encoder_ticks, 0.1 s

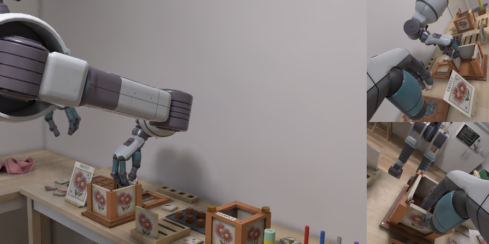R joints 82 -2 -96 64 112 -97 -118, 543 189 116, -4 -1 -100, -100 -6 4, 5, tips 21 45 153, 34 69 154, 9 70 155. L joints 133 111 -129 121 104 -51 -40, 435 474 271, 13 -12 -98, -71 68 -17, 36, tips 22 -30 153, 34 -86 155, 9 -86 154. Torso joints 561. Base. Camera -369 -1225 652, 63 76 -18, 77 -64 2
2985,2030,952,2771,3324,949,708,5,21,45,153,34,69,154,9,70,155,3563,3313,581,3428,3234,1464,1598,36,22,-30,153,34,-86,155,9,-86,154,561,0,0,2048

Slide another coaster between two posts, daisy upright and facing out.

2985,2029,952,2770,3324,948,708,5,21,45,153,35,69,154,9,71,154,3563,3313,581,3428,3234,1464,1598,36,22,-30,153,34,-86,155,9,-86,154,561,0,0,2048
